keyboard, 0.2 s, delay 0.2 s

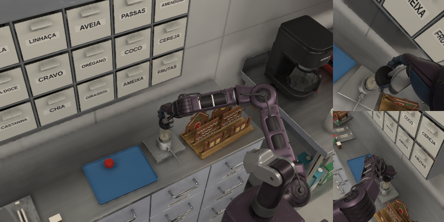R 70 1162 1015, 0 100 0, -50 0 87, 46, tips 10 9 104, 21 68 105, 5 68 105, -8 33 51, -18 34 45. Base. Camera 1322, 5 73 68, 100 -6 0

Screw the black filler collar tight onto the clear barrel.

> f1 e22 x14 ring 0 1 -2 little 0 1 -1
